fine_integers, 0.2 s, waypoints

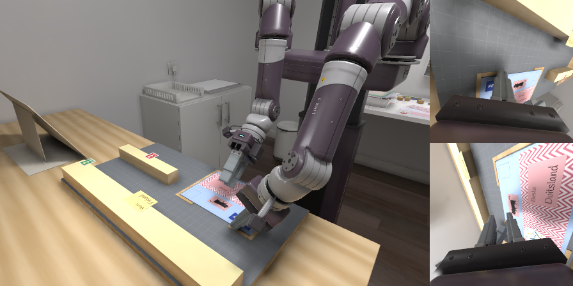R 501 -9 85, 74 6 -67, -66 -5 -75, 24. L 561 74 36, 8 -54 -84, 4 -84 54, 0. Base. Camera 923 337 438, -66 -62 -42, -69 72 2
50147,-944,8496,-17769,16462,-7367,2447,56121,7407,3611,25644,802,896,0,0,0,0

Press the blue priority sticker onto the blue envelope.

50037,-6397,9752,-17623,16682,-7466,2447,56004,7303,3270,25686,801,881,0,-6,6,4
